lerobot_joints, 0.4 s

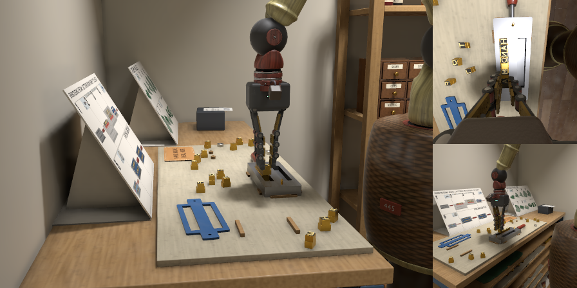R joints 18 9 31 110 0 30 95, 466 -140 919, 0 0 -100, -92 38 0, 14. Torso joints 240. Base. Camera 1088 713 1197, -48 -85 -22, -87 50 -1
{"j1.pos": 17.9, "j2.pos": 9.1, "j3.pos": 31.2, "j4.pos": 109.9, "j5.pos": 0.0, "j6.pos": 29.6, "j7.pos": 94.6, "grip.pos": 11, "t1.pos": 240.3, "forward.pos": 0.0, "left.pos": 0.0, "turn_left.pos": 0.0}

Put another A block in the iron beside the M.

{"j1.pos": 18.1, "j2.pos": 9.8, "j3.pos": 31.8, "j4.pos": 109.7, "j5.pos": 0.0, "j6.pos": 28.4, "j7.pos": 94.4, "grip.pos": 7, "t1.pos": 240.3, "forward.pos": 0.2, "left.pos": 0.0, "turn_left.pos": 0.0}
